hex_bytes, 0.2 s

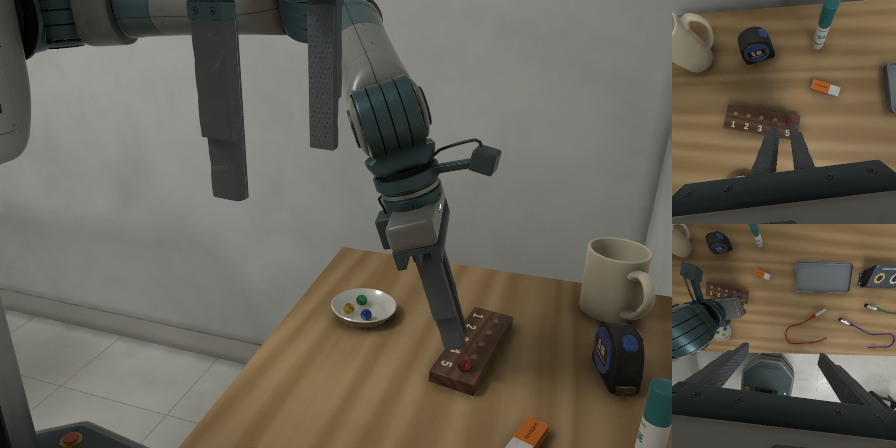R -43 135 452, 0 100 0, -45 0 -89, 128. L 134 384 581, 31 95 -6, -23 1 -97, 20. Camera 1244, 0 40 92, 100 0 0

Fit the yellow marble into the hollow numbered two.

7FB7FF7FD80080080000064F6D373A87C90C6F6D8C
